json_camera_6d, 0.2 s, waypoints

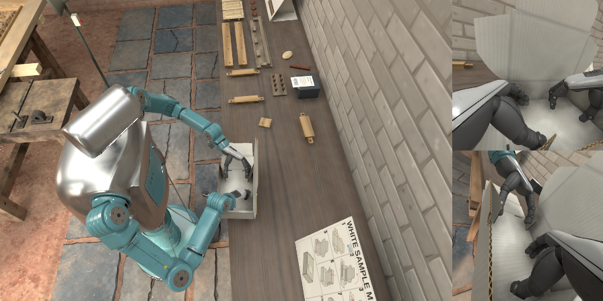R 51 227 1287, 6 54 84, 73 -60 33, 62, tips 15 9 124, 21 86 125, 4 86 125. L 46 113 1336, 1 99 11, -100 1 6, 76, tips 15 -3 125, 21 -93 126, 4 -94 125. Base. Camera 2058, -6 -55 -83
{"right": {"position": [0.051, 0.227, 1.287], "rotation": [-0.679, -0.593, 0.433, 0.731, -0.598, 0.329], "gripper": 0.062, "thumb": [0.015, 0.009, 0.124], "index": [0.021, 0.086, 0.125], "middle": [0.004, 0.086, 0.125]}, "left": {"position": [0.046, 0.113, 1.336], "rotation": [-0.057, 0.115, -0.992, -0.998, 0.008, 0.059], "gripper": 0.076, "thumb": [0.015, -0.003, 0.125], "index": [0.021, -0.093, 0.126], "middle": [0.004, -0.094, 0.125]}, "base": [0.000, 0.000, 0.000]}

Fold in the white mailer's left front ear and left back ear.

{"right": {"position": [0.050, 0.235, 1.294], "rotation": [-0.678, -0.594, 0.433, 0.732, -0.594, 0.333], "gripper": 0.064, "thumb": [0.015, 0.007, 0.124], "index": [0.021, 0.087, 0.125], "middle": [0.004, 0.087, 0.126]}, "left": {"position": [0.045, 0.113, 1.336], "rotation": [-0.058, 0.115, -0.992, -0.998, 0.006, 0.059], "gripper": 0.081, "thumb": [0.015, 0.000, 0.125], "index": [0.021, -0.095, 0.126], "middle": [0.004, -0.095, 0.125]}, "base": [0.000, 0.000, 0.000]}
